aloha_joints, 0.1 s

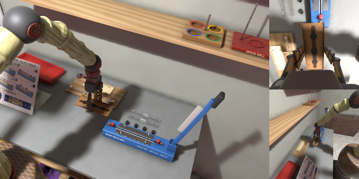R joints 9 20 32 89 0 39 76, 595 -91 146, 0 0 -100, -100 -7 0, 77. Torso joints 258. Base. Camera -139 -584 1081, 69 25 -68, 42 -90 9
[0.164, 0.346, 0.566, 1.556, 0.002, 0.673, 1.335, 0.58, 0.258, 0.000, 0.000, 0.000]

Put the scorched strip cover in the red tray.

[0.166, 0.346, 0.566, 1.556, 0.005, 0.673, 1.331, 0.50, 0.258, 0.004, 0.048, 0.000]
